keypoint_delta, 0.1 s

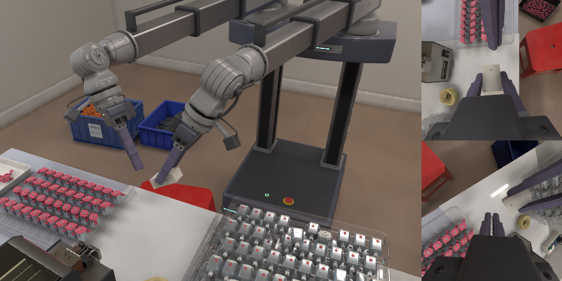R -164 480 631, 36 88 -32, 44 -46 -77, 4. L -99 478 597, -49 87 -4, 31 22 93, 35. Camera 1359, 0 55 83, 100 1 0

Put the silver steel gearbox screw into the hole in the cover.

R494493511523485484521485495 L484501506492492478509507545
